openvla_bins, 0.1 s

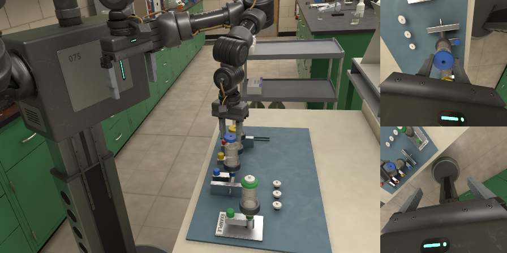R -132 -99 740, 9 88 46, -62 41 -67, 110. L 136 31 1043, 9 88 46, -83 -19 52, 46. Camera 738, -9 -88 -46

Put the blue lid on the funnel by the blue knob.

128 128 128 128 128 128 255 129 131 129 128 128 128 82
